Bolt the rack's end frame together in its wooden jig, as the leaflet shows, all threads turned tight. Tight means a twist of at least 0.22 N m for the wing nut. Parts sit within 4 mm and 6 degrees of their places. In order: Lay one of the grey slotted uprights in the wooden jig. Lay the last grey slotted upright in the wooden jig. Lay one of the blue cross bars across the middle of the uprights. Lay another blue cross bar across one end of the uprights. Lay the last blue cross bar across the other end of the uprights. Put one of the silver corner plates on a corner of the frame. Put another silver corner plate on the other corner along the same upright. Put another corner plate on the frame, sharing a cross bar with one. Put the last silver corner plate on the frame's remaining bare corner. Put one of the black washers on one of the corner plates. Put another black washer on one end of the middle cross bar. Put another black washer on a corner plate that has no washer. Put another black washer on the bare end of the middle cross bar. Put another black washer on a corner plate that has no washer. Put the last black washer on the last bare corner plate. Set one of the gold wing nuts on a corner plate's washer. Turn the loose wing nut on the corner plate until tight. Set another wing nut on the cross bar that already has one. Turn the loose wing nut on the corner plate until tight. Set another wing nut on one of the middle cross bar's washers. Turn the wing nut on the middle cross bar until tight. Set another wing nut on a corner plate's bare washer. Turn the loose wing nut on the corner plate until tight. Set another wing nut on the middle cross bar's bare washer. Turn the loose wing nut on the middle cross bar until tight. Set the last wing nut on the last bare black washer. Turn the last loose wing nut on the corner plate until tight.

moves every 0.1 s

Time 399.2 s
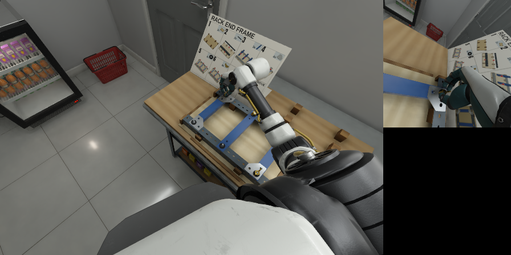C558 R540651395501600500454500589015t521533623i523565625m505562624r490540566l479539559e570614296 E474557

R501484495500497500500t498501500m500498499
R502489489500502501500t496497501
R506495475500510501500t496495501m501504501
R511498459500518500500t496496501m501505502
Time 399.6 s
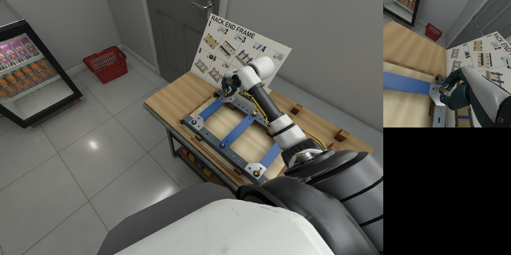C558 R542647389500600500459500591018t517531624i523565625m506562624r490540566l479539559e576612294 E474557

R515499445500523500500
R515499439500525500500
R515499438500526500500
R514499440499526500500
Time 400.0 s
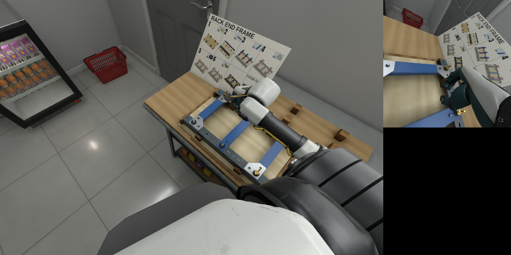C558 R548647366500600501491499600020t515529624i523565625m506565625r490540566l479539559e593607276 E474557

R512498451499522500500
R508499466499516500500
R504499482499509500500
R501500493
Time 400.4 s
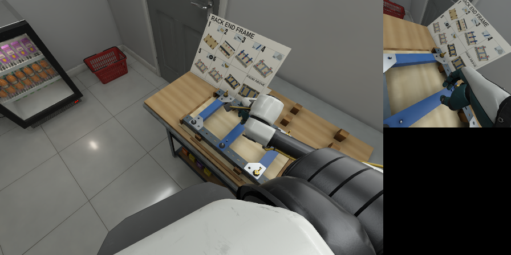C558 R551647354500600501511499599020t515529624i523565625m506565625r490540566l479539559e603599268 E474557

hold
R499500501500500499500
R498499500
R498499500
